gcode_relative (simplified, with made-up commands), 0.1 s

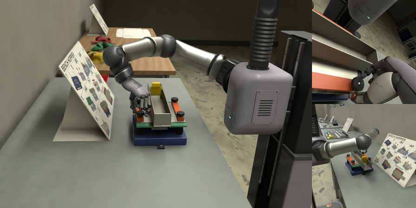R 417 -37 113, 0 0 -100, -81 58 1, 20, tips 13 17 104, 12 62 106, 6 37 62, -8 34 55. Base. Camera 475 885 522, -11 -92 -38, -99 10 4

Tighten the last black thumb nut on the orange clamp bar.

G91 G1 X-0.4 Y-0.3 Z0.1 A0.0 B0.0 C0.0 S19.8
